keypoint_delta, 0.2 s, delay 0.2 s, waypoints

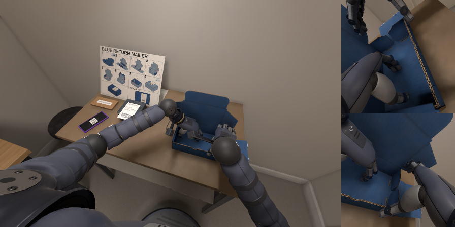R 192 524 287, 5 99 10, 45 -11 89, 96, tips 27 -3 125, 22 129 107, 4 127 110, -12 130 105, -31 124 84. L 93 596 361, 1 100 1, -99 0 12, 57, tips 15 -9 124, 24 -81 125, 6 -83 125, -10 -40 66, -22 -39 59. Base. Head 17 49. Camera 614, 0 75 66, 100 0 0

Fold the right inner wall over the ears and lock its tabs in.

R540508499527509525473479539t500500500i500502501m500500500r500500500l500500500 L498518500503499498494499499t499496501i500494500m499498501r500500500l500500500 B500500500 E497498
